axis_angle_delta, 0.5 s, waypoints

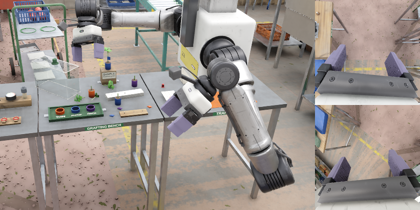R 481 24 516, 5 53 -85, 69 -63 -35, 92. L 301 482 527, 70 -1 -71, -9 -99 -7, 94. Camera 547 1211 1020, -23 -83 -51, -97 24 5

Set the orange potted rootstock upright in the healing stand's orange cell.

right position: -0.6 -3.6 -1.3; rotation: 0.97 0.20 0.14 39.7; gripper: 5.6
left position: 0.0 0.0 0.0; rotation: 0.10 0.03 -0.99 0.1
